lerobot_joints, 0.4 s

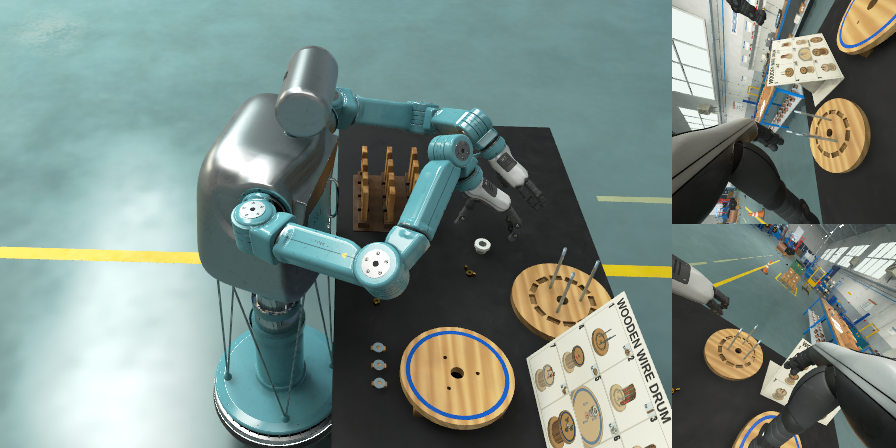R joints 102 20 -62 95 -120 106 -117, 537 -71 1185, 0 0 -100, 100 0 0, 96, tips 15 -12 123, 21 106 124, 4 106 125. L joints 75 34 -49 103 41 -79 0, 617 173 1097, 43 28 -86, -72 68 -14, 96, tips 15 12 123, 21 -106 124, 4 -106 125. Torso joints 306. Base. Camera 477 -1136 2157, -18 70 -69, 96 28 2
{"right_j1.pos": 102.1, "right_j2.pos": 19.6, "right_j3.pos": -62.2, "right_j4.pos": 94.8, "right_j5.pos": -120.0, "right_j6.pos": 106.2, "right_j7.pos": -116.6, "right_grip.pos": 100, "right_thumb_x.pos": 15.0, "right_thumb_y.pos": -11.9, "right_thumb_z.pos": 123.1, "right_index_x.pos": 21.2, "right_index_y.pos": 105.6, "right_index_z.pos": 124.3, "right_middle_x.pos": 4.0, "right_middle_y.pos": 106.2, "right_middle_z.pos": 125.3, "left_j1.pos": 74.7, "left_j2.pos": 34.3, "left_j3.pos": -48.9, "left_j4.pos": 103.3, "left_j5.pos": 40.9, "left_j6.pos": -79.3, "left_j7.pos": 0.3, "left_grip.pos": 100, "left_thumb_x.pos": 15.2, "left_thumb_y.pos": 12.0, "left_thumb_z.pos": 123.1, "left_index_x.pos": 21.2, "left_index_y.pos": -105.7, "left_index_z.pos": 124.2, "left_middle_x.pos": 4.1, "left_middle_y.pos": -106.2, "left_middle_z.pos": 125.3, "t1.pos": 306.0, "forward.pos": 0.0, "left.pos": 0.0, "turn_left.pos": 0.0}

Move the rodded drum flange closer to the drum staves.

{"right_j1.pos": 102.1, "right_j2.pos": 19.6, "right_j3.pos": -62.2, "right_j4.pos": 94.9, "right_j5.pos": -119.9, "right_j6.pos": 106.2, "right_j7.pos": -116.6, "right_grip.pos": 100, "right_thumb_x.pos": 15.0, "right_thumb_y.pos": -11.9, "right_thumb_z.pos": 123.1, "right_index_x.pos": 21.2, "right_index_y.pos": 105.6, "right_index_z.pos": 124.3, "right_middle_x.pos": 4.0, "right_middle_y.pos": 106.1, "right_middle_z.pos": 125.3, "left_j1.pos": 77.4, "left_j2.pos": 24.4, "left_j3.pos": -55.5, "left_j4.pos": 85.6, "left_j5.pos": 39.1, "left_j6.pos": -62.5, "left_j7.pos": -19.1, "left_grip.pos": 100, "left_thumb_x.pos": 15.1, "left_thumb_y.pos": 11.9, "left_thumb_z.pos": 123.1, "left_index_x.pos": 21.2, "left_index_y.pos": -105.6, "left_index_z.pos": 124.3, "left_middle_x.pos": 4.1, "left_middle_y.pos": -106.2, "left_middle_z.pos": 125.3, "t1.pos": 306.0, "forward.pos": -0.3, "left.pos": 0.1, "turn_left.pos": 0.0}
